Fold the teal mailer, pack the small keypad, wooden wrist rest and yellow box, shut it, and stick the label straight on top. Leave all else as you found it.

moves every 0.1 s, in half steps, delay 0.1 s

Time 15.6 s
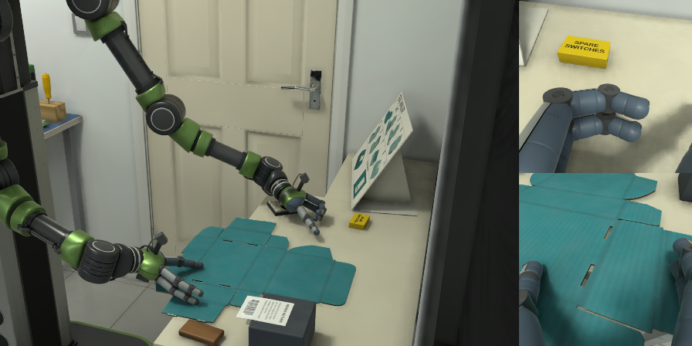C523 R463696542591540503506493400126t500425645i512574647m488574646e342642561 L549695621588537471469500405067t500604626i512521606m488521606e431631658

R494516502486498505500 L494502482500498500500
R494516502484498504500 L494502482
R494516502481498504500 L497500485
L499498471
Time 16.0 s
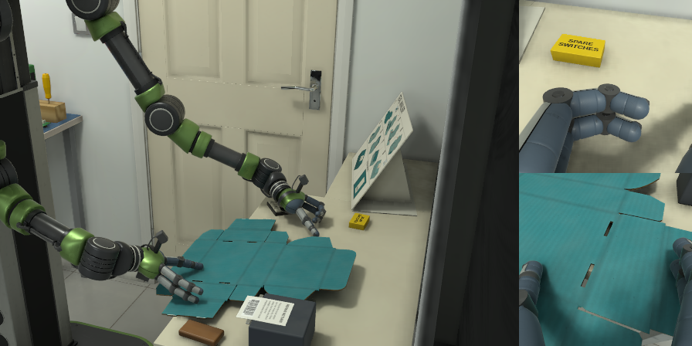C523 R463696542591541501506488401126t500425645i512574647m488574646e341642561 L549696619588537472469500405067t500604626i512521606m488521606e431631657

L499498447
Rm500498501 L497500428
R496520498498498504500 L497498421501500502500
R494530499508498504500 L491486423502500506500
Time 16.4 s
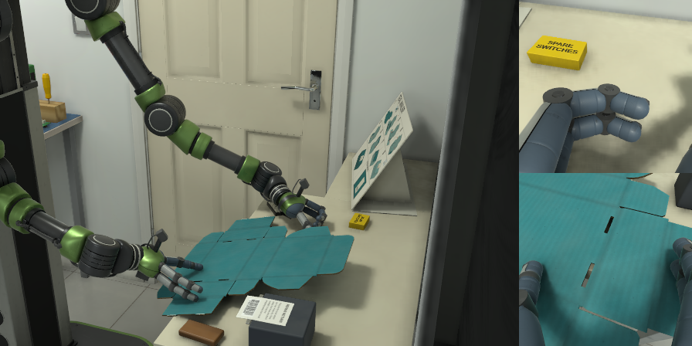C523 R463696542591540499506484401126t500425646i512574647m488575646e340642562 L549696610588537472470500405067t500604626i512521606m488521606e431631655

R493540497518498504500 L486470429505500514500
R492540499517498507500 L482464444509502526500
R493540500 L484464457511500536500t500498502
Rm500497501 L486466473513500542500t500497503
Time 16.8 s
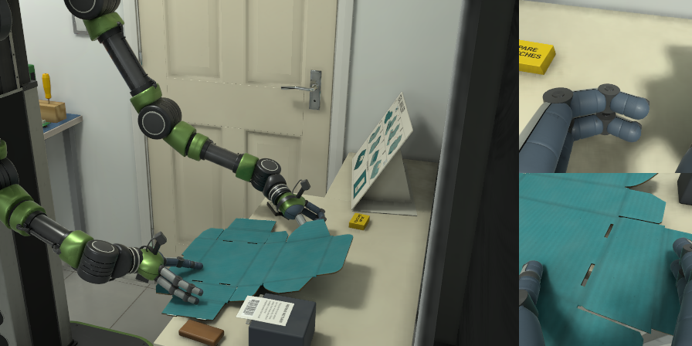C523 R463696542592539503507491401126t500425646i512574647m488575646e342642561 L546691599584546472469500405066t500604627i512521606m488521606e428632651

L484464482514498547500t500497503
R493540500506500508500m500496502 L481458491515498548500t500501500
Rt500498499 L477452499515498548500t500505495
Rm500495502 L471450504515500548500t500510490
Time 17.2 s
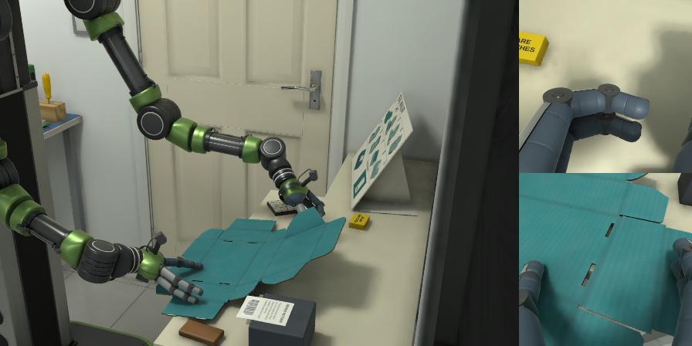C523 R463696542592539503507490401126t500426646i512574647m488576646e342642561 L543686597569569477469500405061t500599631i512521606m488521606e428632649

Rm500495502 L467448506515500548500t500511489
L463450507516498550500
L459454508516498550500
Rm500495503 L455456510515500548500t500502498
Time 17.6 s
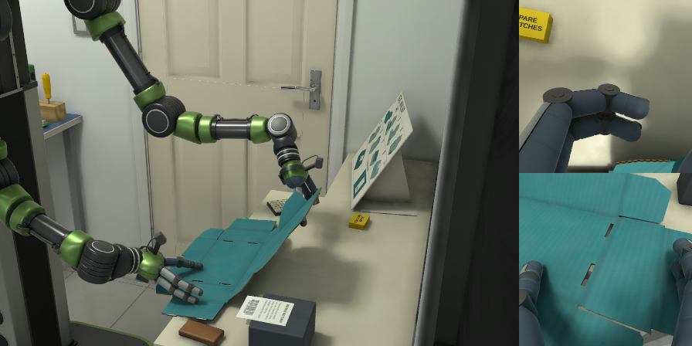C523 R463696542592538502506491401126t500425645i512574647m488575646e342642561 L536678599548586485469500405070t500608622i512521606m488521606e432630648

L451460513515500546500t500497503
Rm500495502 L437458518512500538500t500493507
L422458522510500527500t500490510
L410464525504500516500t500488510
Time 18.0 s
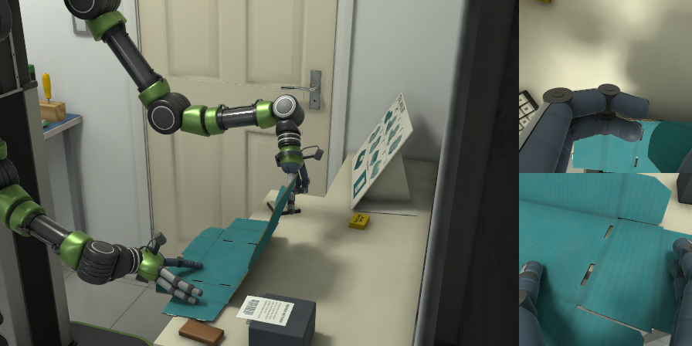C523 R463696542592539502506492401126t500425645i512574647m488574647e342642561 L526671602525596492470500405066t500603627i512521606m488521606e436627646

Rt500499500 L404476527t500489509
L402496528t500495504
L407516528t500503498
L423540523501502502500t500511491
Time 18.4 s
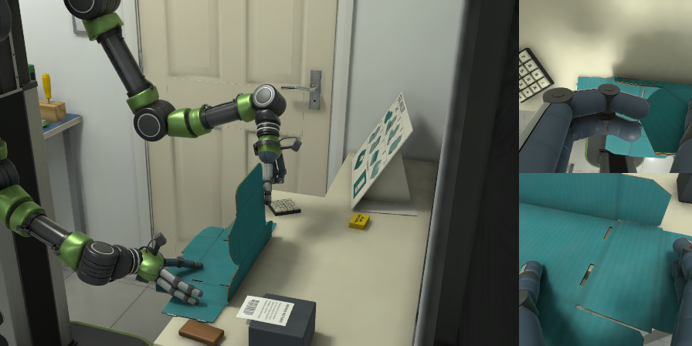C523 R463696541592539503506493400126t500424645i512574647m488574647e343642561 L510667607521598493470500405055t500593636i512521606m488521606e426633650

L441556518t500516485
L461570511t500514486
R492538503 L474576504
L486580501
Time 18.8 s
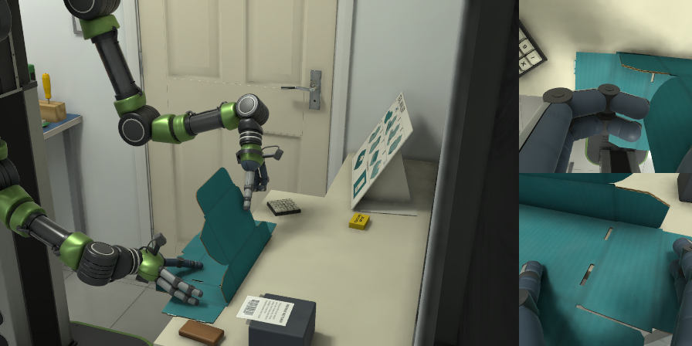C523 R463696541592539503506494400126t500425646i512574647m488574647e343642561 L500676611520598493470499405071t500608622i512521606m488521606e414638653

L496582498
L505582496t500499501
L515576497t500494507
Rt500500499 L536544502t500488512
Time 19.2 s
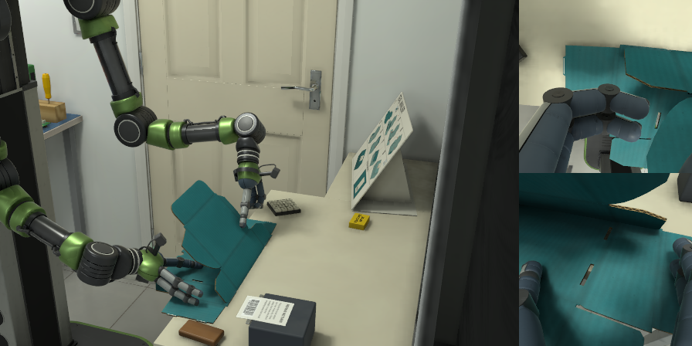C523 R463696541592539503506494400126t500424645i512574647m488574647e343642561 L498689611519598492469498405072t500610620i512521606m488521606e410639654

Rt500500499 L556512509504500502500t500484515
Rt500501500 L571498520508498504500
Rt500500501 L577496531507498507500t500484513
Rm500495501 L572504542506500508500t500488509
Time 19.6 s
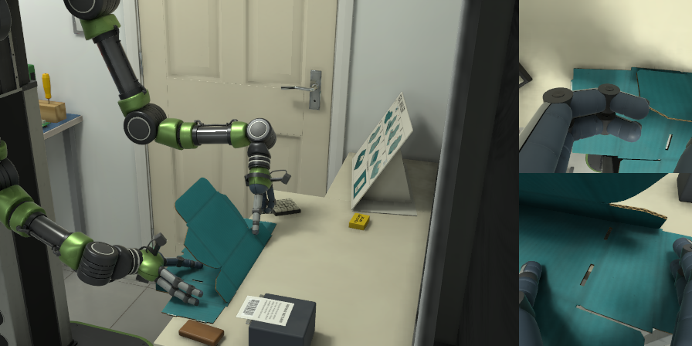C523 R463696542592539503506494400126t500424645i512574647m488574647e343642561 L507692613518598493469499405061t500599631i512521606m488521606e417637653

L567512545505500506500t500493505
Rt500501500 L563524546504500505500t500501500
Rm500495502 L558530540t500508494
L541526527t500512490
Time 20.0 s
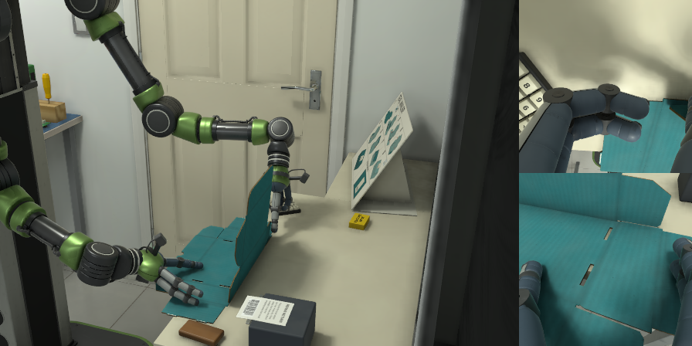C523 R463696541592539504507494400126t500424645i512574647m488574646e343642561 L518694621513599495470499405055t500593636i512521606m488521606e430631654

hold
hold
Rm500494503
hold
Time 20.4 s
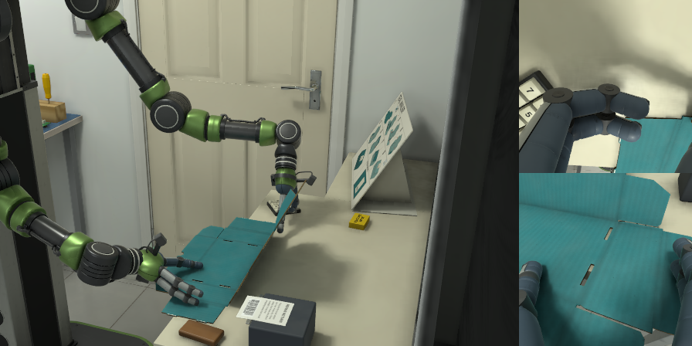C523 R463696542592539504507494400126t500425645i512574647m488575646e343642561 L522697624513599495470499405065t500603627i512521606m488521606e436628654

Lt500499501
Rt500501501 Lt500498502
hold
L504504495t500501499
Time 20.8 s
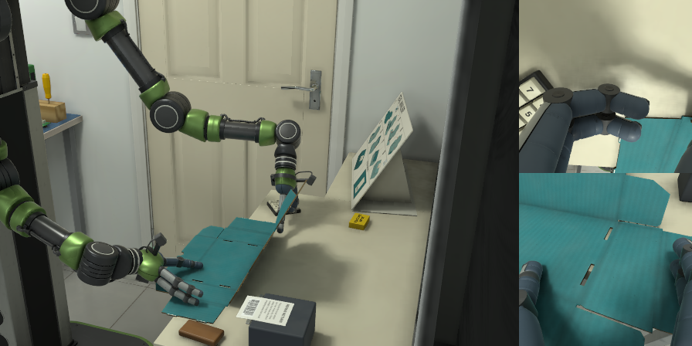C523 R463696542592539503506494400126t500425645i512574647m488574647e343642561 L522697624514599495470500405064t500602628i512521606m488521606e436628654

Lt500502498
Rm500494502
hold
Rt500501500
Lt500499501
Lt500498502
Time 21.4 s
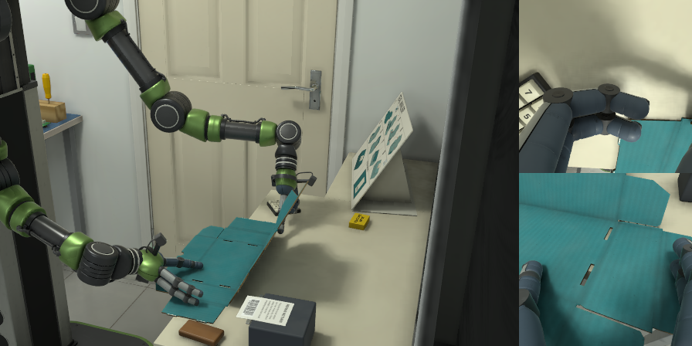C523 R463696542592539504506494400126t500425646i512574647m488574646e343642561 L522697623514599495470500405066t500603627i512521606m488521606e436628654

Rm500493503 L492496499
L470486502500500497500t500501499
L446480500499500496500t500502498
L432478487498500494500t500504496
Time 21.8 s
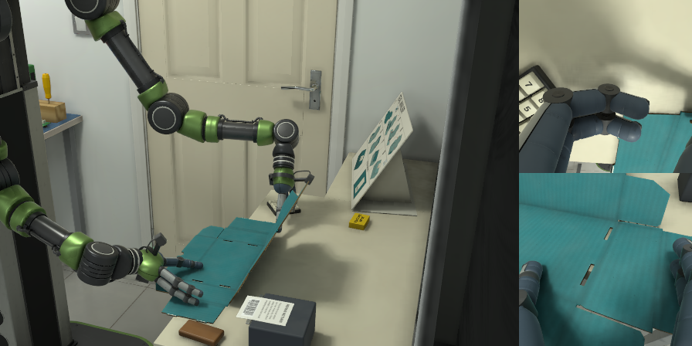C523 R463696542592539503506494400126t500425645i512574647m488574647e343642561 L520696624514599495470500405064t500602628i512521606m488521606e434629654

L428482468497500492500t500504496
L435488451499502491500t500502498
Rm500493502 L446496435499502491500t500500501
L464506425499500491500t500497503
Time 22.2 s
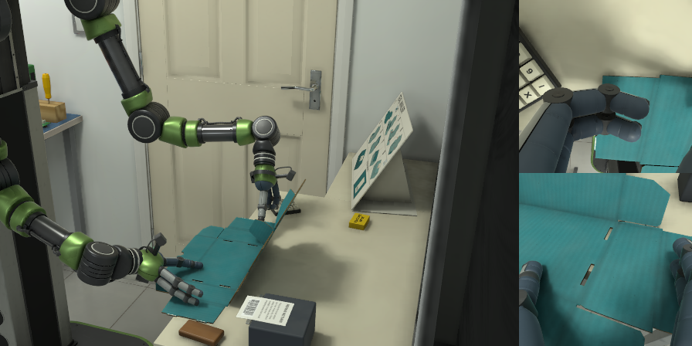C523 R463696542592539503506494400126t500425645i512574647m488574647e343642561 L508693619519598494469500405067t500605626i512521606m488521606e420636655

L483514421496500491500t500495505
L506524422496500491500
L519526434497500492500t500499501
L518520457t500504497
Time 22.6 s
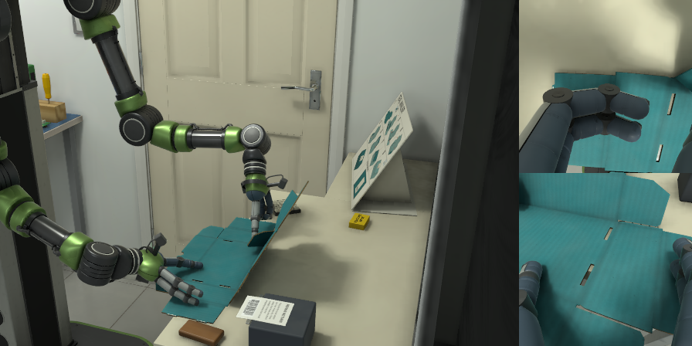C523 R463696542592539503506494400126t500425645i512574647m488574646e343642561 L505695606525597492470500405062t500600630i512521606m488521606e415638653

Rt500502501m500492503 L508498480498500494500t500507493
L494462495497500490500t500510489
R492526503 L479436505494500482500
R496498501 L457432516491500474500
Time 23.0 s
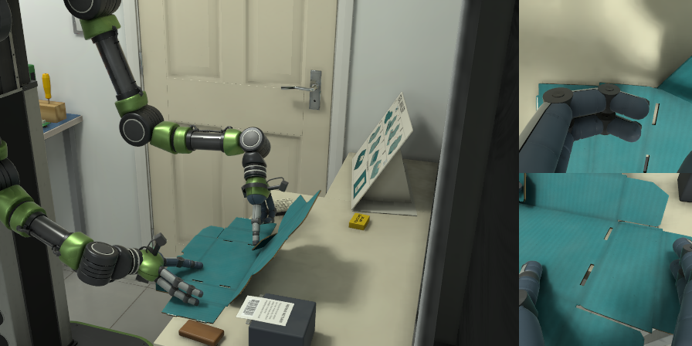C523 R463696541592539503506494400126t500425645i512574647m488574646e343642561 L506693602529595491470500405068t500606624i512521606m488521606e415638651

R500474500499502513500 L434448525489500468500t500501499
R510466497501510522500 L413464533490500465500t500497503
R520464498502518530500m500495502 L399476538489500464500
R525476497503524535500t500499500m500504499 L392490541488500462500t500497503
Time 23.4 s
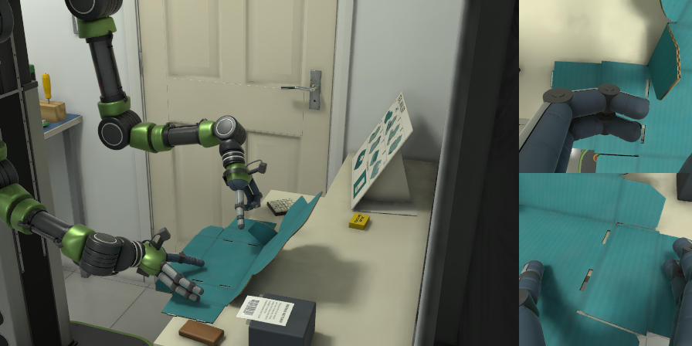C523 R464693541588547501504494400126t500426646i512574647m488568649e341643561 L496684606546588485469500405069t500606624i512521606m488521606e397642657

R528486497502528538500m500506498 L390504539488500462500
R529492496502528538500 L393520533489500464500
R529494496502528538500 L395532526489500464500t500499501
R529496496502528538500m500502499 L400546518490500465500
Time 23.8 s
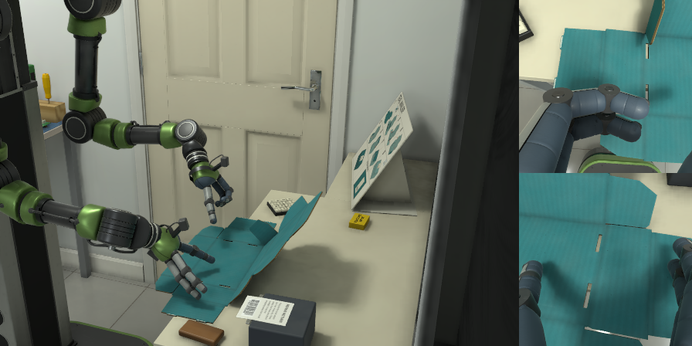C523 R468691540575565489489495401126t500425646i512574647m488573647e344643559 L478684612563574479469500405067t500605626i512521606m488521606e369641666

R529494496502528538500 L403556513488500467500
R529494499504528539500 L413566509488500467500
R526502499503526535500 L427574505489500468500
R520520500502518523500 L451584501491500467500
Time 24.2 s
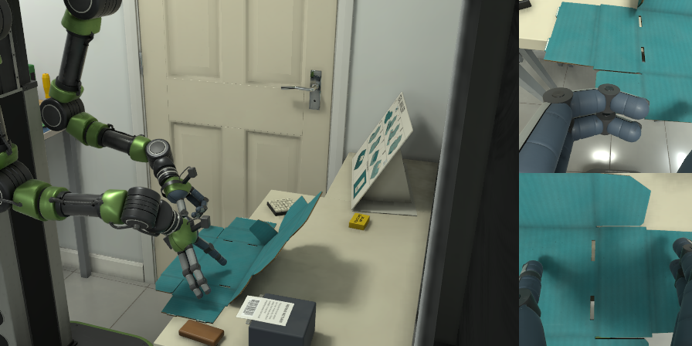C523 R473691539556581479475493404126t500425646i512574647m488574647e353643556 L462693614577559474469499405066t500604626i512521606m488521606e350635675

R510536500501510512500 L480582497492500469500
R504546502 L509556491492500469500
R503540500 L531524488493500473500
R497532500t500501500 L546502485
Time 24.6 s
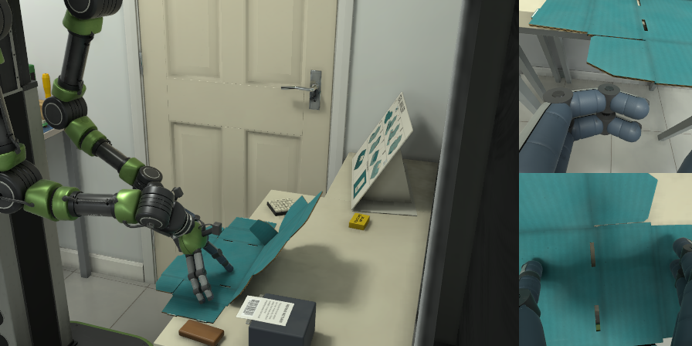C523 R475695539549584477469492405126t500424646i512574647m488574647e359643554 L460705613586542472469500405066t500604626i512521606m488521606e351635678

R497530500498500504500 L547486483498500497500
L535468487504500512500
L520452490508500524500i500501501
Rt500503501 L519446492510500535500t500497503
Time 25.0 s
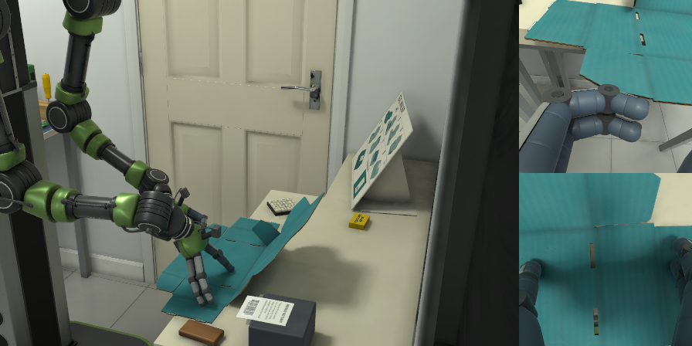C523 R476696539550584480468496405126t500424645i512574647m488575646e359642554 L465703611586542472469500405066t500604626i512520605m488521606e355637675

Rm500498501 L521450492512500541500t500494506i500502504
L529456492513498545500t500491507
L536462492514496544500t500491507
L551466488514494539500t500494504i500499500
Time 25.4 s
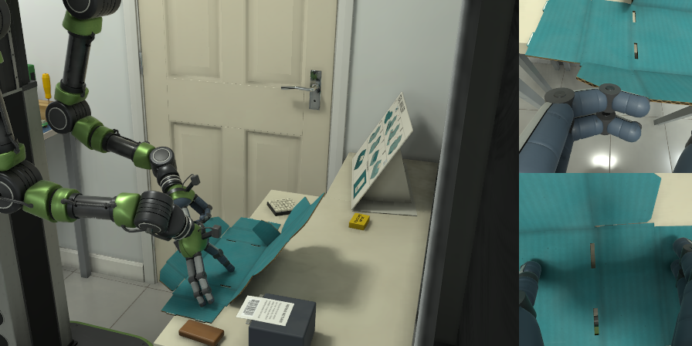C523 R476696539550584479468496405126t500423645i512574647m488575646e359642554 L467695610574562474467500406060t500599631i512522608m488521606e355637674

Rt500504502m500498501 L564470486511494529500t500497503i500498498
L578484481t500507494
Rt500505502m500497501 L582504480t500505496i500497500
L578526478t500504496i500499500
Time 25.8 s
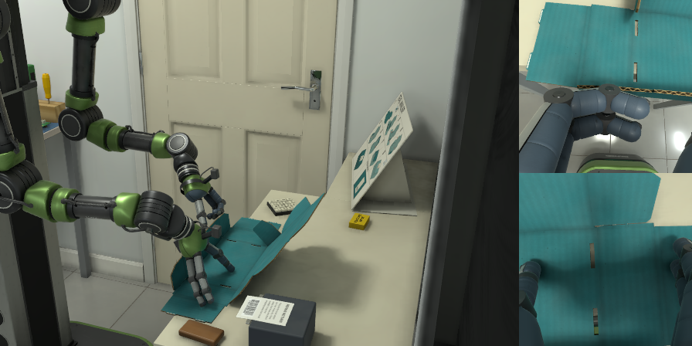C523 R476696539550584479468495405126t500423645i512574647m488575646e359642554 L477691607564573478467500406064t500602628i512521606m488521606e366640669

Rt500505502 L559530490502496503500t500503496
R494524502 L522506521503496508500i500501500
Rt500506503 L490484554505496511500t500499501
Rm500496502 L475478585507494513500t500494506
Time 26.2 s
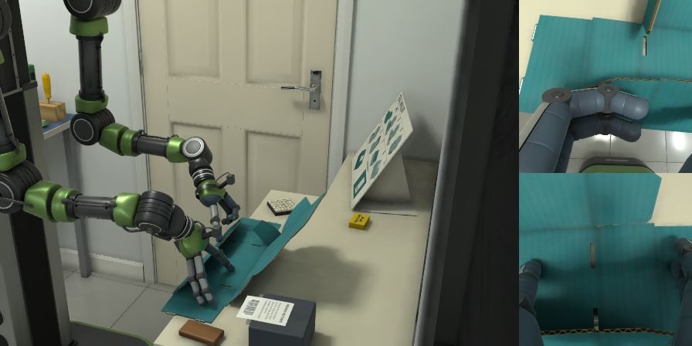C523 R476696539550584479468496405126t500423645i512574647m488575646e359642554 L484694607562575478467499405067t500605625i512520606m488521606e375642665

L475490599507496513500t500489510
Rt500507503 L483504606505496511500t500487511
Rm500496501 L487516605505498511500t500485512
Rt500507503 L490528603505498511500t500491507
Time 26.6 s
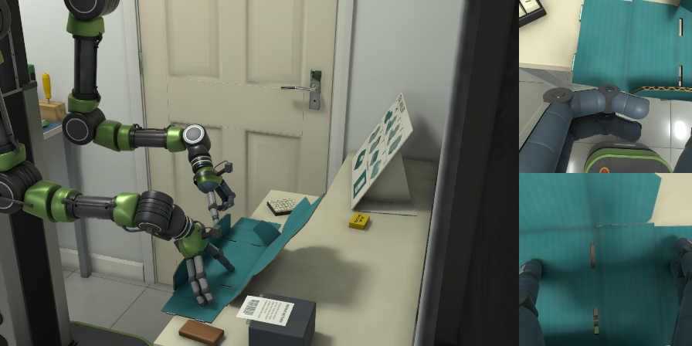C523 R476696539550584479468496405126t500424645i512574647m488575646e359642554 L480692623557580480468499405059t500597633i512521606m488521606e370641664

Rm500495502 L491532587504498509500t500498502
Rm500495502 L494524556t500509493
Rt500508503 Lt500512490
Rm500494502 Lt500511491
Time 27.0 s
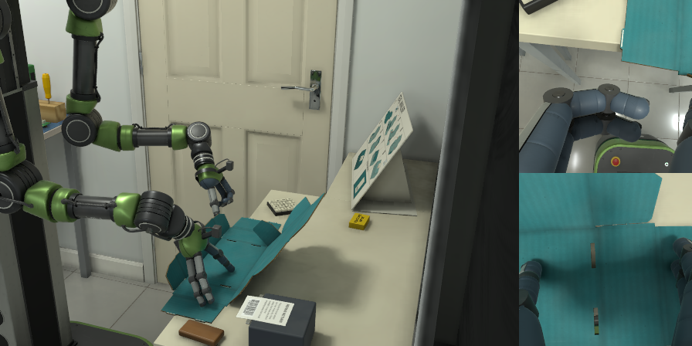C523 R476696539550584480468496405126t500424645i512574647m488575646e359642554 L479697637554582482469499405058t500596634i512521606m488521606e369641660

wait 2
Rm500493502
Rt500508503m500493503
L502500503
hold
